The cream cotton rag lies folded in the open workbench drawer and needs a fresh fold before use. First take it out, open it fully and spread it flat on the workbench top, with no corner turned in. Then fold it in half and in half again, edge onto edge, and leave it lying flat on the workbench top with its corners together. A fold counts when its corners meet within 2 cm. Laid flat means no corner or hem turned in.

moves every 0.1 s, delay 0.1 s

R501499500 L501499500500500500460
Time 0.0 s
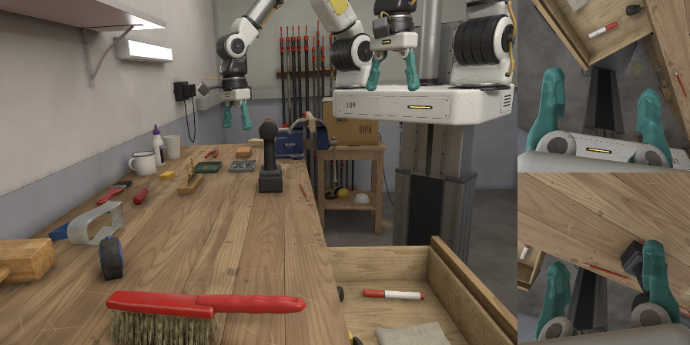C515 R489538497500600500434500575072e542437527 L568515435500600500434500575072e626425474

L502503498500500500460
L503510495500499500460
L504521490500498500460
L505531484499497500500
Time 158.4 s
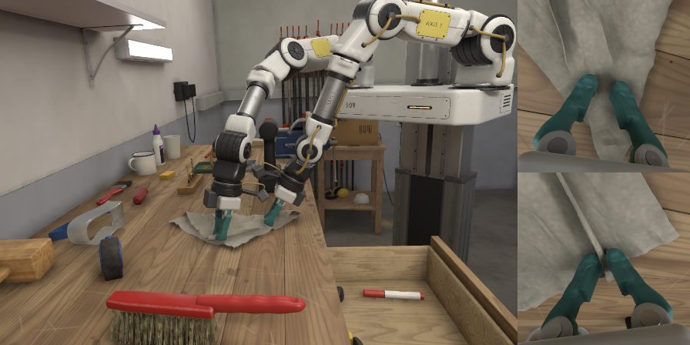C515 R478592444480598490541499409005e523496504 L506592465450587503506500600013e570478465

R498499499
R499499500
R500499500
hold
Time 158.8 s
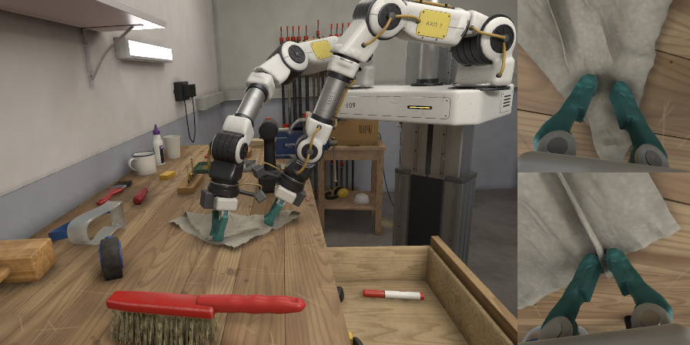C515 R477592443480597490541500409005e524498504 L506592465450587503506500600013e570478465

hold
hold
R502499501500500500495
R501500501
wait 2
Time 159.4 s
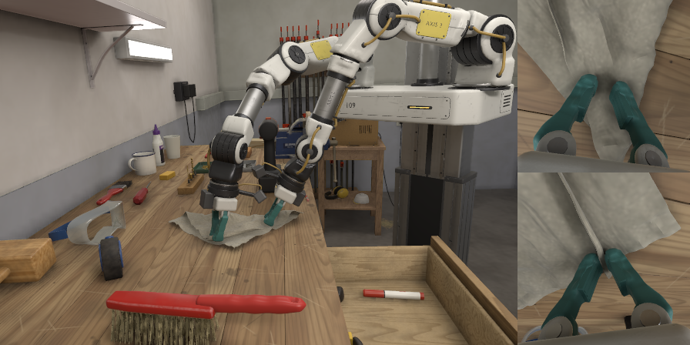C515 R476592443480597490541499409001e524498504 L506592465450587503506500600013e570478465

R502499500 L502500500
L502497500
R502497500 L502492501
R503494501 L502487501
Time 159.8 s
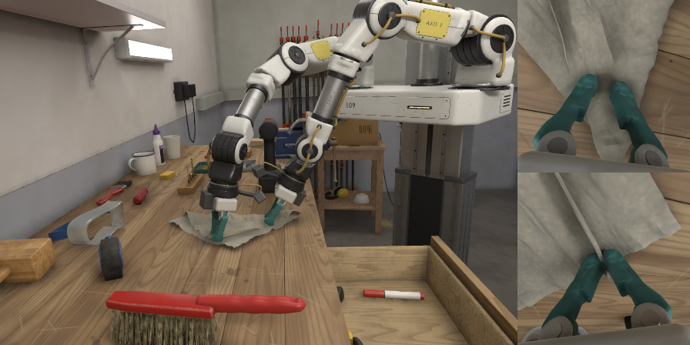C515 R477592443480597490541499409001e524499504 L506591465450587503506500600013e571478465

R504490503 L503481500
R505487504 L505477499
R506485506 L509475499
R506484507e495482508 L512476499
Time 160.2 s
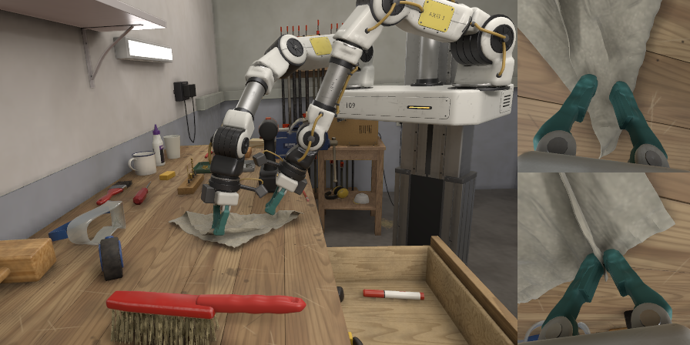C515 R478588444480597490541499409001e523494504 L507583465450587503506500600013e572471464

R506484507 L513480499
R506486505 L512486499
R504491503 L508492500
hold
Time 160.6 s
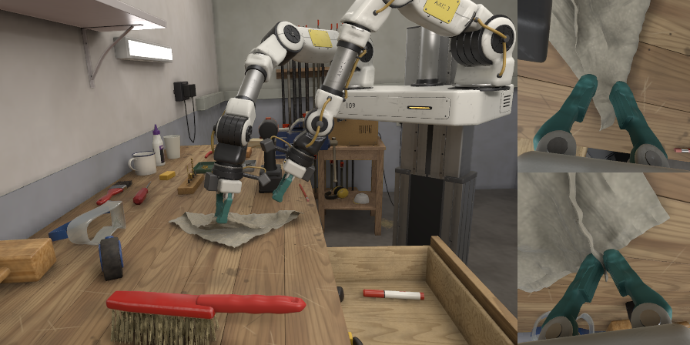C515 R479583447480597490541499409001e521486507 L512576465450587503506500600013e576463464

hold
hold
hold
hold
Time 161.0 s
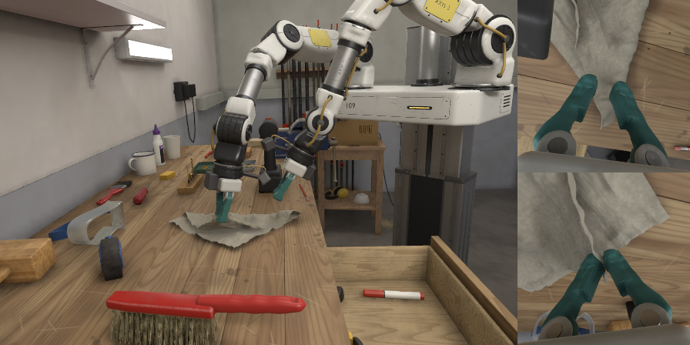C515 R479583447480597490541499409001e521485507 L512576465450587503506500600013e576462464

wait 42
R502494506500502502500 L504499500500501500500
R503488512500506504500 L507500500500503499500
R504481521499510506500 L511500501500506498500
R506476527498514507500 L514500502499508498500
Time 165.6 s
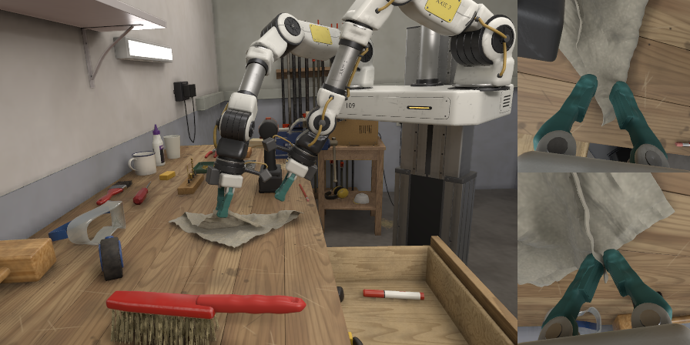C515 R480580450476597491536500407001e522481508 L514576465451587504509500600013e577462463

R506475532499517506500 L516500501499508498500
R507477534500518504500 L515500502499508498500
R507480533500518503500 L514501502500507498500
R506482532500518502500 L513500502500507498500
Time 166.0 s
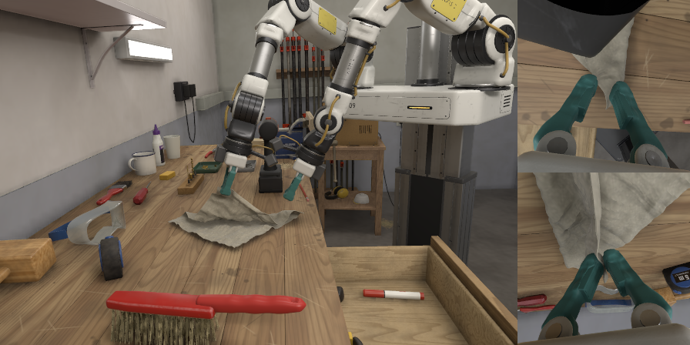C515 R481570463467594495514500401001e527464509 L519577466455589508520501598013e579461459

R507485532500519501500 L512500501500506498500
R507488533501519500500 L511500501500506499500
R507492533501519499500 L511501501499505499500
R507496534500519498500 L511500502499505498500
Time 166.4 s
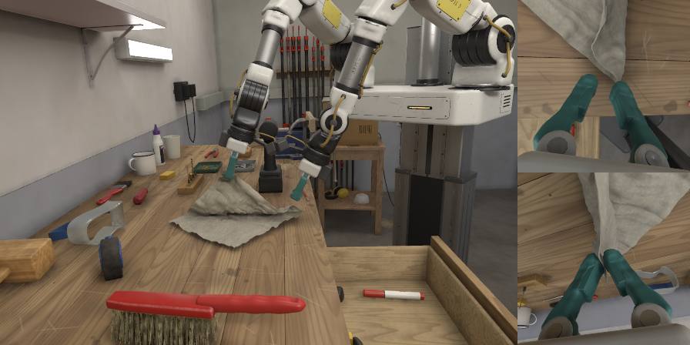C515 R483565476466594504488499401001e532455511 L524577466457590512528500596013e581460455

R508501535499519497500 L509500501500505498500
R508505535499519496500 L508500501500504499500
R508510534498518495500 L508500501500503499500
R507514534498517495500 L507500501500503499500
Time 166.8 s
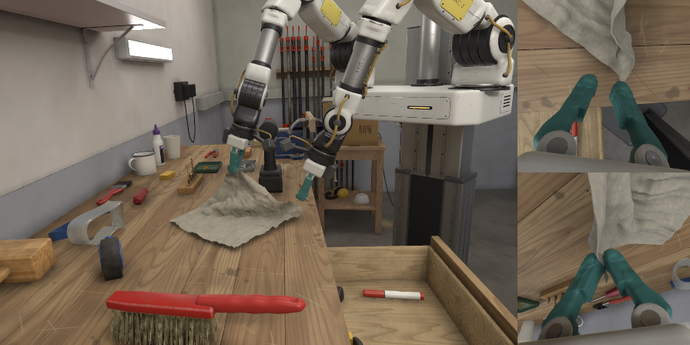C515 R485566490472595511462499408001e532451515 L527577467460591514534500594013e582460453

R507517533497516495500 L506500501500503499500
R507519530497516495500 L506500500500503499500
R506519525496513495500 L505500500
R505521521496511495500 L504499501500502500500
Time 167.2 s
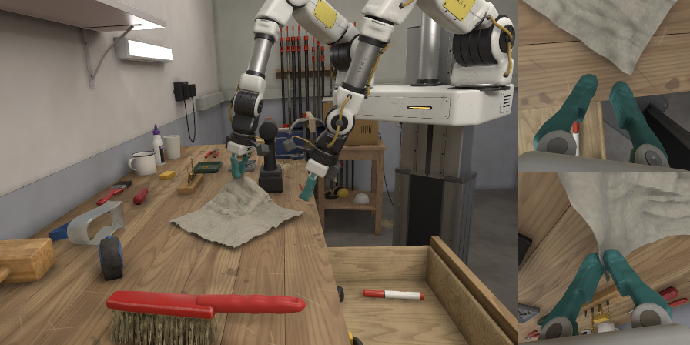C515 R487573503482598512442499419001e527453519 L529578467462591516538500593013e583460451

R504522518496510495500 L503499501
R503522515496508495500 L503499500
R503519512496507496500 L503500500
R503515509496505497500 L503500500500501500500
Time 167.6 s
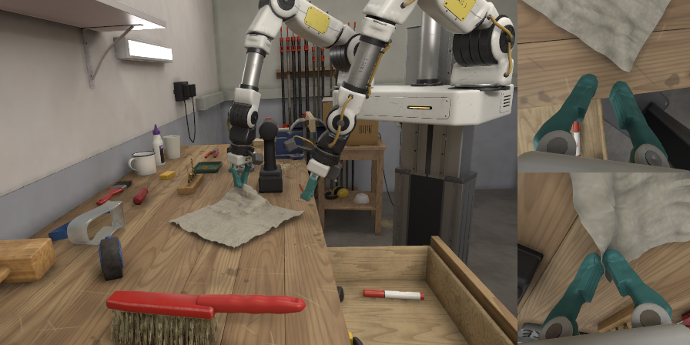C515 R488583510491599509432500427001e521459525 L530578467462591516539500592013e583460451

R502508505498503498500 L502499500
hold
L501499500
hold
hold
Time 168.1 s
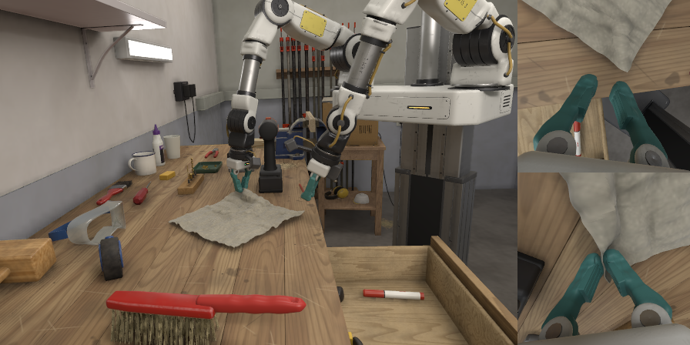C515 R488586512494600507429500430001e518463528 L530578467463591517540500592013e583460450

hold
hold
hold
hold
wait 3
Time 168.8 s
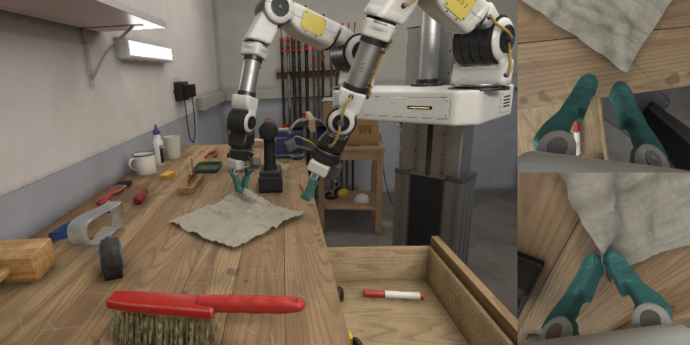C515 R488586512494600507429500430001e518463528 L530578467463591517540500592013e583460450

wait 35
R502500500
R502502501501500496500
R502504502502500492500
R502507504504500488500
R503508504505501486500
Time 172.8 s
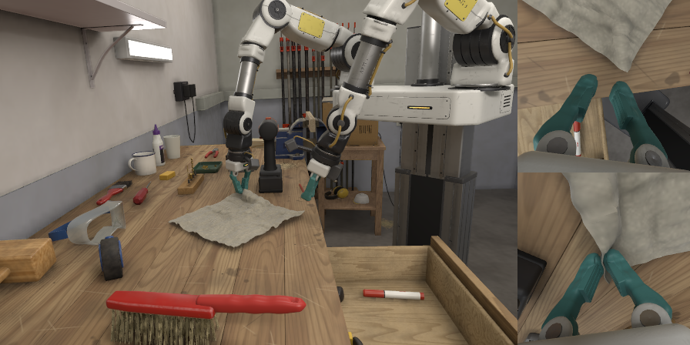C515 R488588512501600509429507430001e516465530 L530578467463591517540500592013e583460450

R503507503506501487500
R503506502505500489500
R502505502505500492500
R501504502505500494500
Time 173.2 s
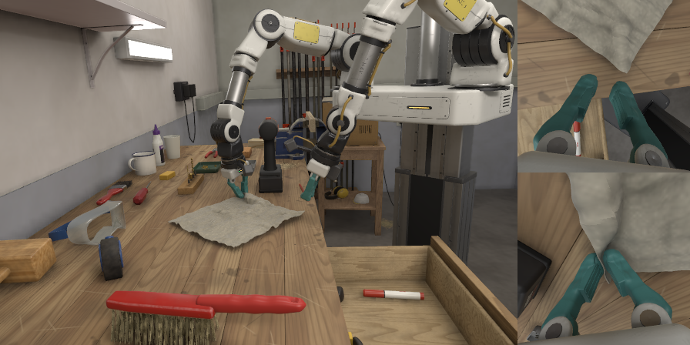C515 R488591514518597517431525432001e512474533 L530578467463591517540500592013e583460450

hold
hold
hold
hold
hold
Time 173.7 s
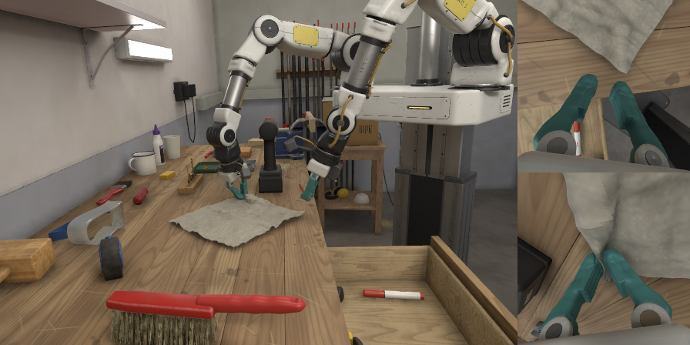C515 R488592514522595521432530433001e511477532 L530578467463591517540500592013e583460450

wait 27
R501499500501500500513
hold
hold
hold
hold
